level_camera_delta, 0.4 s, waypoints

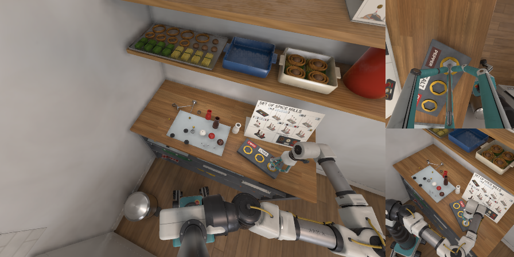R 541 931 236, 1 100 0, -71 1 -70, 11, tips 0 -11 199, 11 5 198, -10 5 198. Base. Camera 1009, -1 87 49, 100 1 0

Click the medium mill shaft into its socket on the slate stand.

R494372502500501500517t500492501i506504501m493505501 B500500500
